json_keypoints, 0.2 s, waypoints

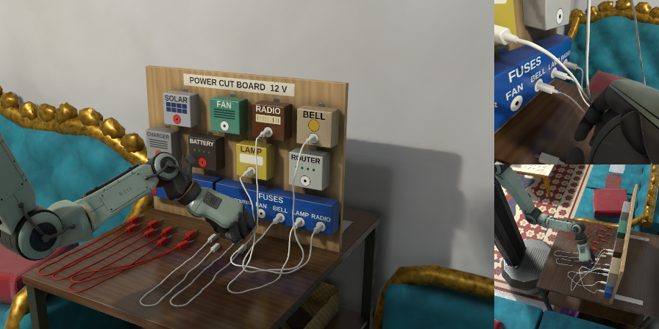R 690 -194 62, 46 2 -89, 10 -99 3, 2, tips 23 41 129, 24 72 131, 8 52 89, -13 49 80. Base. Camera -471 -949 694, 81 50 -31, 52 -85 -1
{"arm": {"points": [635.4, -196.1, 169.1, 689.0, -183.0, 61.9, 691.2, -205.3, 62.7], "thumb": [22.5, 40.6, 128.6], "index": [24.2, 72.2, 131.1], "middle": [8.3, 52.0, 89.4], "ring": [-13.3, 48.6, 79.8]}, "base": [0.0, 0.0, 0.000]}

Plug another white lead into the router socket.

{"arm": {"points": [634.1, -196.4, 169.2, 688.1, -183.2, 62.2, 690.3, -205.5, 62.9], "thumb": [22.3, 40.3, 128.5], "index": [24.1, 72.9, 130.3], "middle": [8.3, 52.1, 88.9], "ring": [-13.3, 48.6, 79.6]}}
